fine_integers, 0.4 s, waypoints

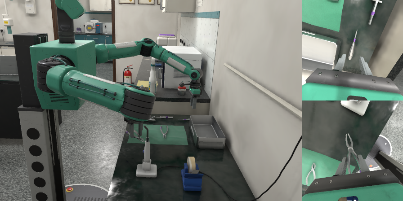R 393 -73 857, -1 -2 -100, -82 -57 2, 36. L 725 341 871, -1 0 -100, -11 99 0, 44. Base. Camera 495 -1203 1421, -3 95 -32, 100 4 3
39307,-7321,85655,27618,-14527,21,3638,72534,34126,87114,1739,-31234,-3,4400,0,0,0

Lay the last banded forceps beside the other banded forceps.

48120,5674,85868,23975,-20170,98,0,73383,35028,87181,1815,-31297,-24,4400,-4,-3,0
